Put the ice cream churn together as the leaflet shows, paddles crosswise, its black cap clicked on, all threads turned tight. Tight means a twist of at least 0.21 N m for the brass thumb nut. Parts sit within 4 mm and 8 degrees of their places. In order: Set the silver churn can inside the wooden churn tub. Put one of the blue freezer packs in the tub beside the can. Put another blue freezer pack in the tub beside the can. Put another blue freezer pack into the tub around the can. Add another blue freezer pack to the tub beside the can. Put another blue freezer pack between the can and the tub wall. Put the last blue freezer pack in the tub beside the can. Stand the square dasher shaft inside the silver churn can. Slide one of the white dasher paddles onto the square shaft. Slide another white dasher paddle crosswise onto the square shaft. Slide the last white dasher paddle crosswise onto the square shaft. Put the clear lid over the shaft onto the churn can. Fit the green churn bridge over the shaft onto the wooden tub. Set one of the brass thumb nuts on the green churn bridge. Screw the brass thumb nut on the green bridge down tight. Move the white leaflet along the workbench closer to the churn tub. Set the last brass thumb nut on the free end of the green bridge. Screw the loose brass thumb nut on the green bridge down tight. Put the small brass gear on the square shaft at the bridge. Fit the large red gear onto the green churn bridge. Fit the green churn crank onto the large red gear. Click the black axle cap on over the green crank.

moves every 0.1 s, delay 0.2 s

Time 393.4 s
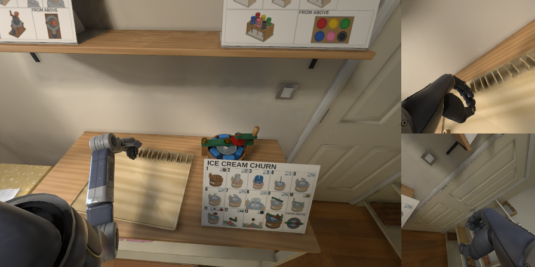C543 R619579280539591516552464577040t515519625i521575626m504574625r488574622l473577610e617584193 L421654376500600500503500400014t515470624i524441625m506440625r490458556l478458551e431630278

L549484503
L549484504
L549483504
L549483504
L549484503
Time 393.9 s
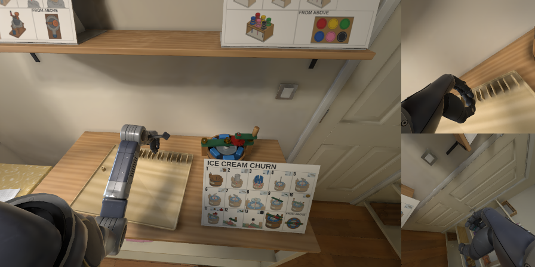C543 R619580280539591516552464577040t515519625i521575626m504574625r488574622l473577610e617584193 L449646378500600500504500400014t515470624i524442625m506440625r490457556l478458551e435629283

L549483503
L549483504e510487527
L549484504e512485528
L548484504
L549483503t501490497i499505498
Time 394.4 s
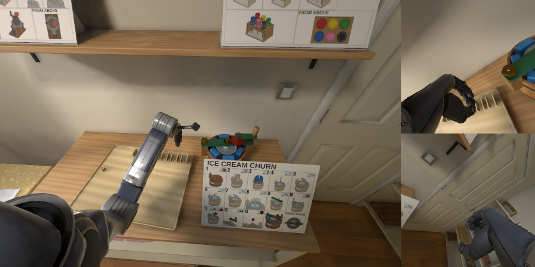C543 R619580280539591516552464577040t515519625i521575626m504574625r488574622l473577610e617584193 L477636381500600500503500400014t515470624i524442625m506440625r490457556l478458551e440624295

L549483503t501488497i498506498
L549483503t500492498i499504498m500504498
L548483504
L548483504
L549483503t501491498i499504499
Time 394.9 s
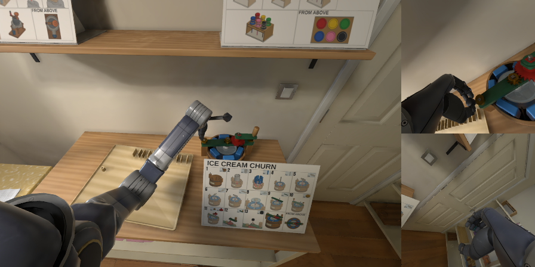C543 R619580280539591516552464577040t515519625i521575626m504574625r488574622l473577610e617584192 L505628383500600500503500400015t515470624i523442625m506440625r490457556l478458551e452615309

L549483503e533472516
L548483503
L545484503
L541487503t501489497i499506498m500505498
L528495502t501487497m500506498
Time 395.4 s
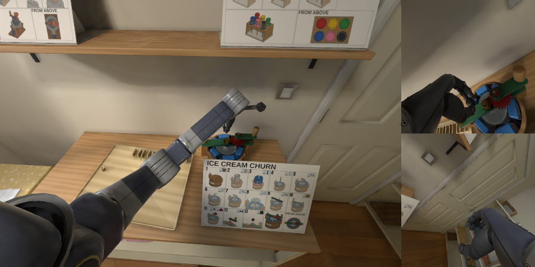C543 R619580280539591516552464577040t515519625i521575626m504574625r488574622l473577610e617584192 L533619385499600500503500400015t515470624i523441625m506439625r490457556l478458551e471600318

L515501500
L504503500t501489497
L499502500t501492498i499504499m500505498
L498501499
hold
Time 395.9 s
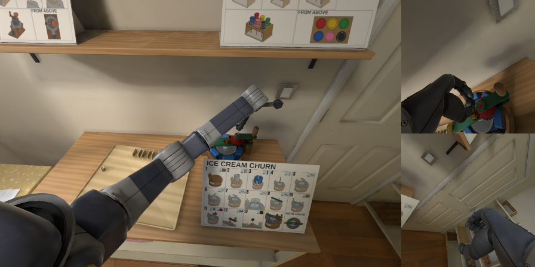C543 R619580280539591516552464577040t515519625i521575626m504574625r488574622l473577610e616584192 L544618386500600500503500400014t515470624i523441625m506439625r490457556l478458551e482592319

hold
hold
hold
hold
L497500500
L496499500
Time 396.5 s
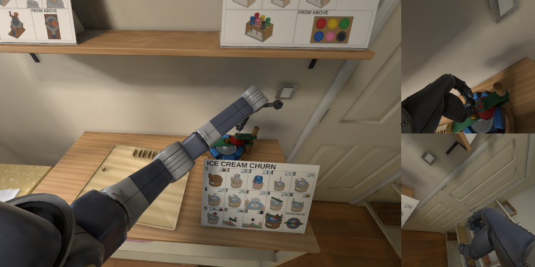C543 R619580280539591516553464577040t515519625i521575626m504574625r488574622l473577610e616584192 L544618386500600500503500400015t515470624i523441625m507439625r490457556l478458551e482593319

L497499499
hold
hold
hold
L501504498
L504509497
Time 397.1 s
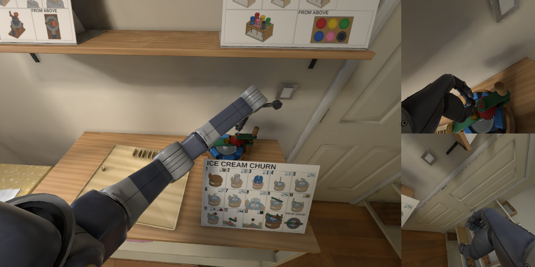C543 R619580280539591516552464577040t515519625i521575626m504574625r488574622l473577610e616584192 L544618386500600500503500400015t515470624i523441625m507439625r490457556l478458551e481593319

L504510497500500501500
L502508498
L501506498501500500500
L500506498
L499506499
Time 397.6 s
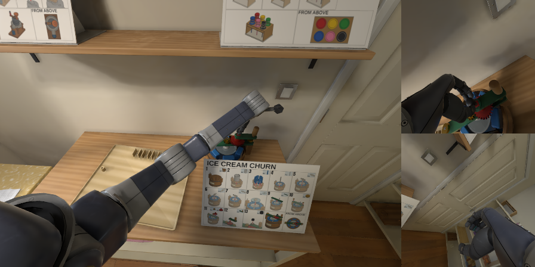C543 R619580280539591516552464577040t515519625i521575626m504574625r488574622l473577610e616584192 L545622385499600500503500400015t515470624i523441625m507439625r490457556l478458551e483594318

L498505499
L498502499
hold
hold
L499501499t502489497i499506498m499506498
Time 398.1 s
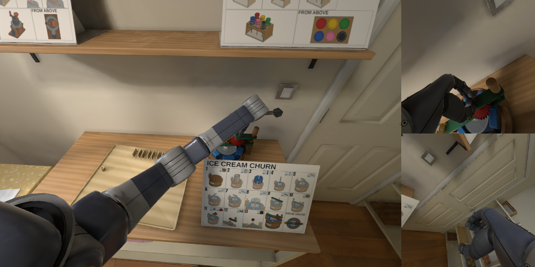C543 R619580280539591516552464577040t515519625i521575626m504574625r488574622l473577610e616584192 L546625385499600501503501400015t515470624i523441625m507439625r490457556l478458551e482595317

L499503499t502484495i499508497m499508497
L498504499t502483495
L498504499t502482495i499509497m500509496
L498505499t502480494i498510497m500510496
L498506499t503478492i498511496m500511495
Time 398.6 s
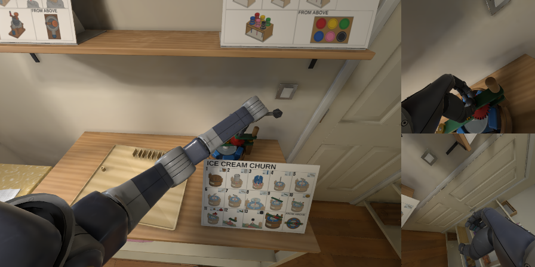C543 R619580280539591516552464577040t515519625i521575626m504574625r488574622l473577610e616584192 L546626385499600501503501400014t515470624i524442625m506440625r490457556l478458551e482596317

L498507500t503476491i497512495m499512494
L498509499
L498508499t503476491m499512495
Li498511496
L498504499
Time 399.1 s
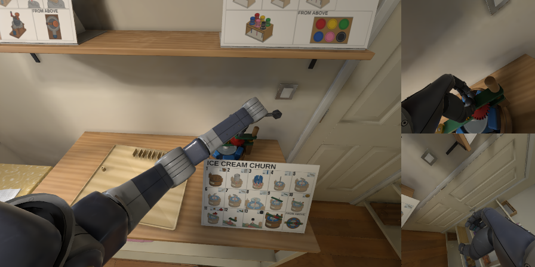C543 R619580280539591516552464577040t515519625i521575626m504574625r488574622l473577610e617584193 L546627386499600502503502400012t515469624i523443625m506441624r490457556l478458551e483596317

L498502499
L498500499
L498498499
L498496499
L498494499t502479493i499510496m500511496
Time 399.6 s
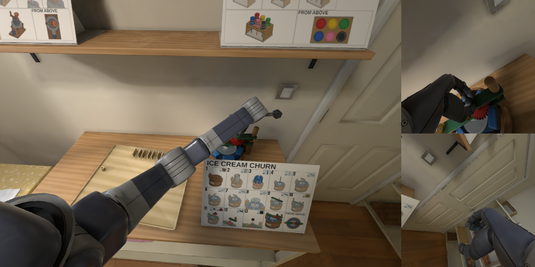C543 R619580280538591516552464577040t515519625i521575626m504574625r488574622l473577610e617584193 L546627386499600501503501400012t515469624i523442625m505440624r490457556l478458551e483596317

L498494499t501484495i499509497m500509497
Lt502481493i498510496m500510495
Lt502478492i498511495m500511494
Lt502475491i497513495m500512494
Lt501481494i498509497m500509496
Lt500494498i499503499m500503499
L498497499t500501500i500499500m500499500
Lt500502500i500498500m500498500
Lt500503500i500497500m500497500
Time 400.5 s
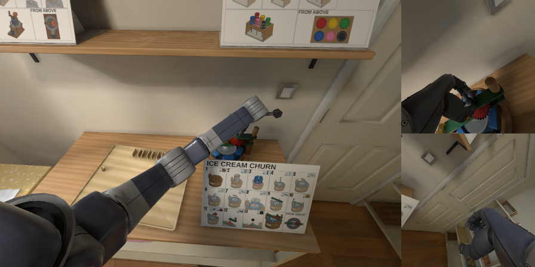C543 R619580280539591516552464577040t515519625i521575626m504574625r488574622l473577610e616584192 L546626385499600501503501400014t515470624i523442625m506440625r490457556l478458551e482596316

L498501499t500503500i500496500m499496500
L499502499t500508500i500488500m500490500r500500503l501502502
L499495499t500506500r500501504l500501503
L499486499i500493500r500502507l501502506
L498474498t500501500r500501504
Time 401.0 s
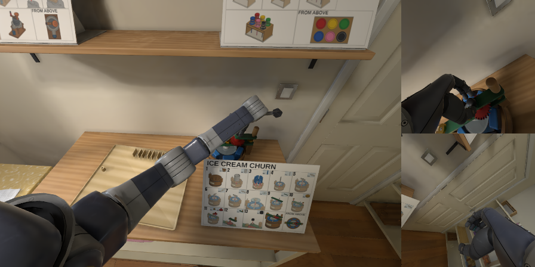C543 R619580280539591516552464577040t515519625i521575626m504574625r488574622l473577610e616584192 L546626386499600501503501400026t515475624i524435625m506434625r490458557l478459552e483595317

L496466495499500499500r500500503l500500503
L489466486r500500502l500500502e494493507
L482471476r500501503
L475481468r500500502
L472490463r500500502l500500501
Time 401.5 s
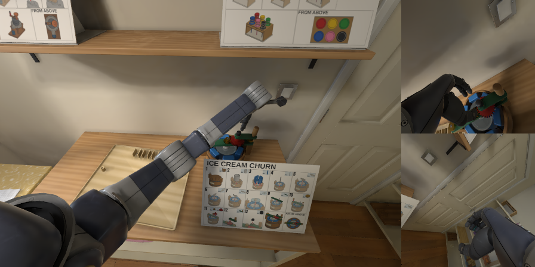C543 R619580280539591516552464577040t515519625i521575626m504574625r488574622l473577610e616584192 L544612383500600500503500400036t515479624i524428625m506428625r490459563l478460558e482592319

L474494464r500500501
L477496468
L482497476
L488498484
L493500492
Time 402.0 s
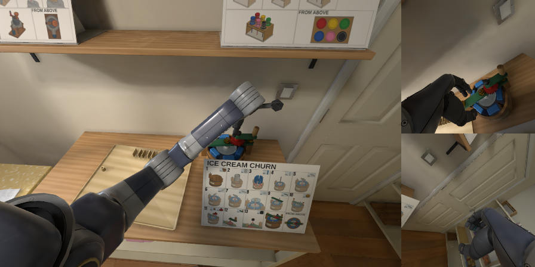C543 R619580280539591516552464577040t515519625i521575626m504574625r488574622l473577610e617584193 L532605365501600501503501400036t515479624i524428625m506428625r490460566l478461559e473601317

hold
hold
hold
L499499499
hold
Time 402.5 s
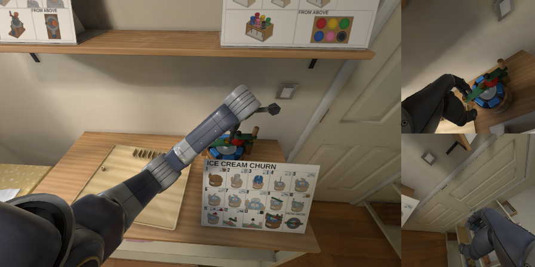C543 R619580280539591516552464577040t515519625i521575626m504574625r488574622l473577610e617584192 L528605361500600500503500400036t515479624i524428625m506428625r490460566l478461559e471603316

L499499499
hold
L499499499
hold
hold
